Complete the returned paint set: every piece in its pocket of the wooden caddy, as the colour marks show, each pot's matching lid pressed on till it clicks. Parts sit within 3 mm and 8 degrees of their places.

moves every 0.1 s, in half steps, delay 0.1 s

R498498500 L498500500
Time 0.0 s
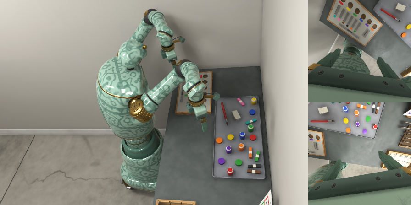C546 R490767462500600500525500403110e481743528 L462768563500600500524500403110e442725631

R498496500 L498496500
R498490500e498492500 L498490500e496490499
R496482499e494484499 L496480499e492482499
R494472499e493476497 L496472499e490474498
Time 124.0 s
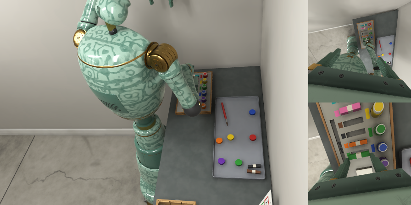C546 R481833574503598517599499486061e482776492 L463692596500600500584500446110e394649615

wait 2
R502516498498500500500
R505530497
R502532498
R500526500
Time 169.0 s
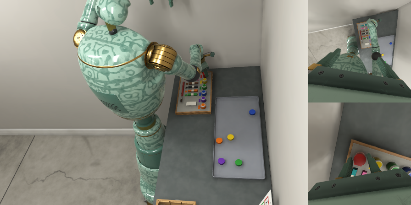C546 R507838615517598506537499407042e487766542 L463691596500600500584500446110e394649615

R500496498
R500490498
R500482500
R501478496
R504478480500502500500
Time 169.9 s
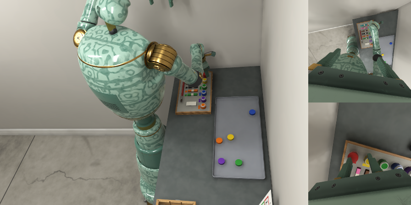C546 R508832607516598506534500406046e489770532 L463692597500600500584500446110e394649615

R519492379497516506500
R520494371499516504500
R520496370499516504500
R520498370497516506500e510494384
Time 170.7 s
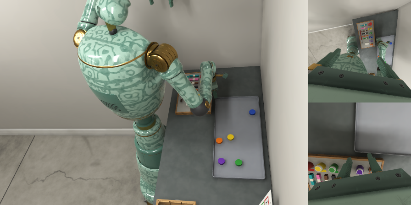C546 R516830556510599502513500401046e491772485 L463692597500600500584500446110e394649615

R518502373499516506500
R518504373499514506500
R520506373499516506500
R520510373499516504500
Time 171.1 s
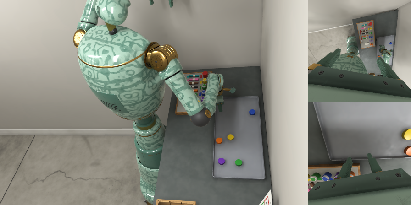C546 R520831533506600501502501400046e491761462 L463692596500600500584500446110e394649615

R519512375499516504500e472448432
R518516383499514504500e469458447
R515518399499514504500
R512522417498510502500
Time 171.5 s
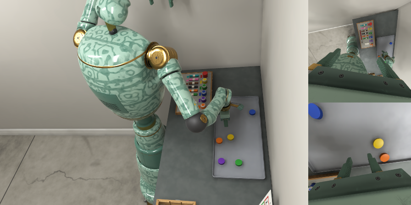C546 R524833504502600501490501400046e486750448 L463691596500600500584500446110e394649615

R510522437500508502500
R505524460
R502524478
R500518490498502500500
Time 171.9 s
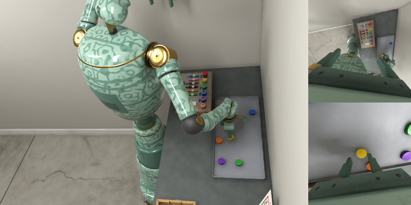C546 R526838490500600501484501401046e483747444 L463692596500600500584500446110e394649615

R501510496
R500504500
hold
hold
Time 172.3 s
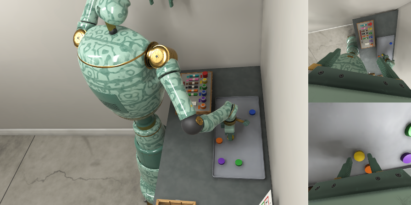C546 R526841489500600500483500401046e482748445 L463692596500600500584500446110e394649615

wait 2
R500510502
R500520502
R500522502
R500518500
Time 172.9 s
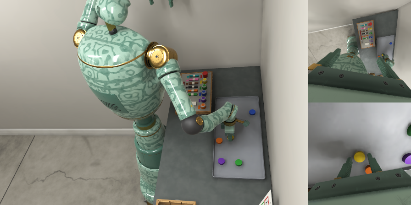C546 R526843489500600500483500401046e482749446 L463692596500600500584500446110e394649615

R500510500
R500504500
hold
hold
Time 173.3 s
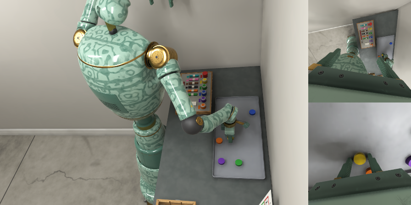C546 R527846489500600500483500401046e482751447 L463692596500600500584500446110e394649615

R498500500500500500477
hold
hold
hold
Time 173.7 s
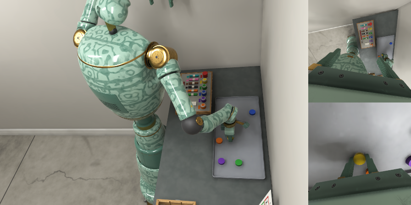C546 R526846489500600500483500401034e482751447 L463692596500600500584500446110e394649615

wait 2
R500494500
R500490500
R500484500
R500476502
R497458518
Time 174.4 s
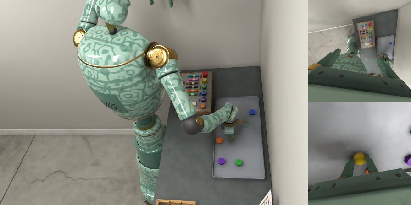C546 R526844489500600500483500401034e482750446 L463692596500600500584500446110e394649615

R493446539
R486448565
R484458586500498502500
R480466608
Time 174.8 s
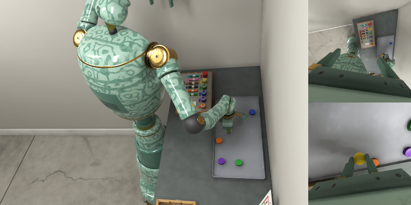C546 R525835497501600500483500401034e484747445 L463691596500600500584500446110e394649615

R477474622e532546557
R474482625e525558572
R474486627
R474490627502498500500
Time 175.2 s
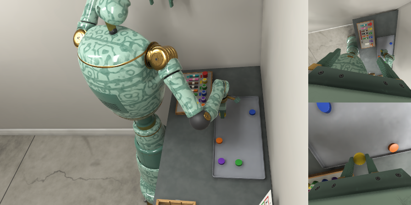C546 R521829517500600499484499401034e491756456 L463692596500600500584500446110e394649615

R474494627
R474498625
R476500626e493548615
R476502626500498498500
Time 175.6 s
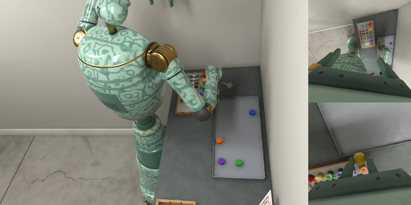C546 R516828544500600500484500401034e494768478 L463692596500600500584500446110e394649615

R474502627
R474504625
R475506623
R477506614
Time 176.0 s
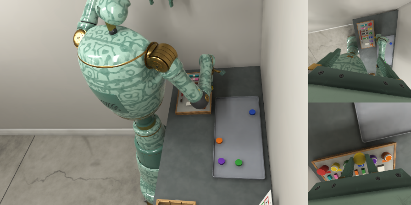C546 R510829574501600499485499401034e492774504 L463692597500600500584500446110e394649615

R479506600
R483506578
R487506561
R493508537
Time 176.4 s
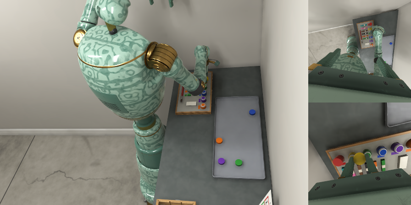C546 R506830596501600499485499401034e489772525 L463692597500600500584500446110e394649615

R496510522
R499512508
R498508502
R498504500
